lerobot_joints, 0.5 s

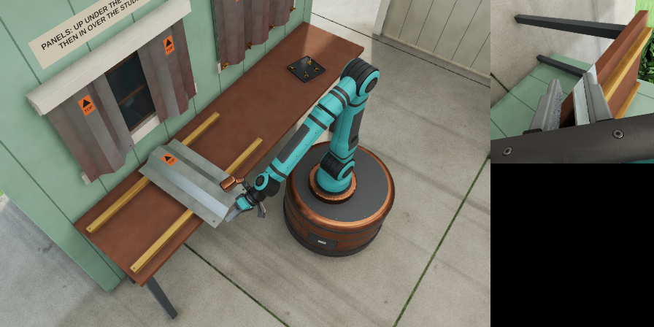R joints -16 -3 129 112 -11 -29, 700 146 805, 77 4 -64, 60 30 74, 26. Base. Camera 905 884 2289, -21 -54 -82, -92 40 -3
{"j1.pos": -16.5, "j2.pos": -2.9, "j3.pos": 129.0, "j4.pos": 112.3, "j5.pos": -11.4, "j6.pos": -29.4, "grip.pos": 24, "forward.pos": 0.0, "left.pos": 0.0, "turn_left.pos": 0.0}

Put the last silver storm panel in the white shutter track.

{"j1.pos": -13.1, "j2.pos": -1.4, "j3.pos": 128.6, "j4.pos": 106.8, "j5.pos": -8.1, "j6.pos": -26.7, "grip.pos": 24, "forward.pos": 0.0, "left.pos": 0.0, "turn_left.pos": 0.0}
